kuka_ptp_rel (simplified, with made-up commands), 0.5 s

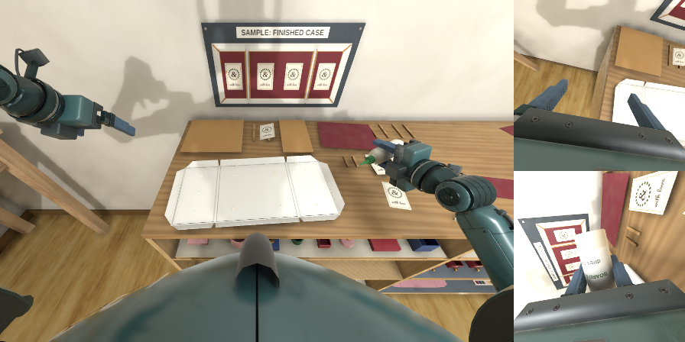R joints -9 41 11 121 45 -40 81, 505 -335 130, 92 22 -32, -28 -22 -94, 40. L joints 36 64 -13 121 62 -94 34, 473 354 221, 57 0 -82, 0 -100 0, 110. Torso joints 421. Base. Head 0 48. Camera 108 0 487, 67 0 -74, 0 -100 0

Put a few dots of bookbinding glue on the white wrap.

R: PTP_REL {A1 3.41, A2 -15.26, A3 13.09, A4 -4.58, A5 -2.42, A6 -3.91, A7 20.21}
R: GRIP(30.5)
